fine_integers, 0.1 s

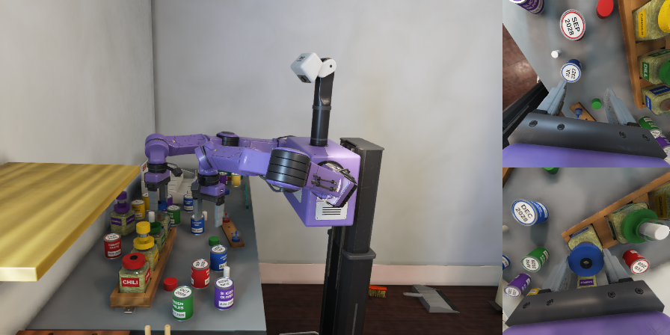R 617 -32 151, 0 0 -100, 40 92 0, 58. L 445 144 162, 0 0 -100, 79 -61 1, 70. Base. Camera 476 1222 627, -15 -95 -26, -99 14 4
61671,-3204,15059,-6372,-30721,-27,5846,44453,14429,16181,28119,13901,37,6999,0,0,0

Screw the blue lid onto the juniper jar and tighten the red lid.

61750,-3275,12941,-6377,-30721,-32,4843,44492,14414,16170,28123,13897,32,6999,-4,0,0
